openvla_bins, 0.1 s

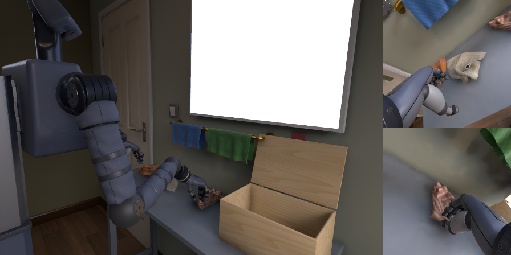R 26 320 995, 10 97 22, 87 -19 45, 7, tips 15 36 125, 21 57 126, 4 57 126, -13 57 122, -28 58 109. L -313 193 1173, -1 99 15, -74 10 -67, 73, tips 15 -3 125, 21 -91 126, 4 -91 125, -12 -92 122, -28 -93 108. Camera 506, 1 -99 -15

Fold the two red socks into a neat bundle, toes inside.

126 127 127 131 129 122 43 128 125 128 128 130 127 128 130 128 128 130 128 128 130 128 128 128 128 128 128 128 194 128 128 128 128 128 128 128 128 128 128 128 128 128 128 128
